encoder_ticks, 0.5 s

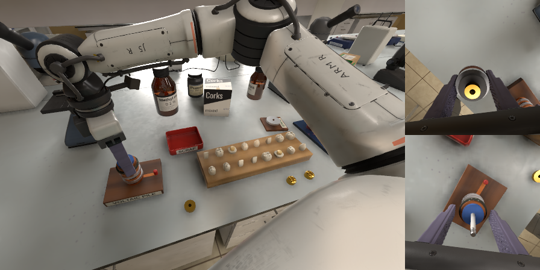R joints 111 10 -106 81 -68 82 -27, 474 -6 111, 0 0 -100, -100 -7 0, 70. L joints 110 42 -91 82 103 -104 -96, 508 251 202, 0 0 -100, 67 -74 0, 56. Torso joints 376. Base. Head -32 43. Camera 141 -44 450, 62 -39 -68, -53 -85 0
3307,2158,847,2972,1277,2981,1741,70,3300,2521,1012,2985,3225,864,960,56,376,0,0,2048,1683,2536

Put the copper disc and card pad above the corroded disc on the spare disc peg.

3306,2159,846,2972,1276,2980,1742,30,3301,2520,1013,2985,3226,862,960,46,376,0,0,2048,1683,2536
